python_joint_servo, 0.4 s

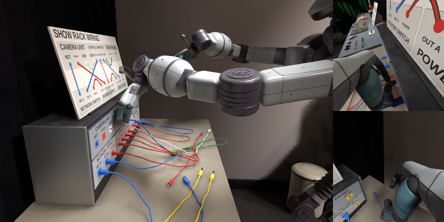R joints 121 61 -81 115 50 -97 126, 777 -349 1133, 45 17 -88, 35 -94 0, 21, tips 24 29 134, 25 87 135, 9 54 93. L joints 109 14 -75 63 41 -110 136, 953 94 984, 30 -7 -95, 2 -100 8, 2, tips 23 -40 136, 28 -69 137, 9 -56 78. Torso joints 421. Base. Camera 697 960 1275, 8 -96 -26, -100 -8 -1
right.servo_j([2.111, 1.072, -1.411, 2.005, 0.864, -1.700, 2.199])
right.gripper.move(0.021)
right.move_thumb(0.024, 0.029, 0.134)
right.move_index(0.025, 0.087, 0.135)
right.move_middle(0.009, 0.054, 0.093)
left.servo_j([1.904, 0.239, -1.307, 1.095, 0.719, -1.915, 2.375])
left.gripper.move(0.002)
left.move_thumb(0.023, -0.040, 0.136)
left.move_index(0.028, -0.069, 0.137)
left.move_middle(0.009, -0.056, 0.078)
torso.move(0.421)
base.move(0.000, 0.000, 0.000)

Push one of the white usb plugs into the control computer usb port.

right.servo_j([2.110, 1.071, -1.411, 2.004, 0.864, -1.699, 2.199])
right.gripper.move(0.022)
right.move_index(0.025, 0.088, 0.135)
left.servo_j([1.904, 0.236, -1.307, 1.089, 0.718, -1.912, 2.372])
left.gripper.move(0.000)
left.move_thumb(0.029, -0.064, 0.122)
left.move_index(0.031, -0.050, 0.124)
left.move_middle(0.009, -0.056, 0.079)
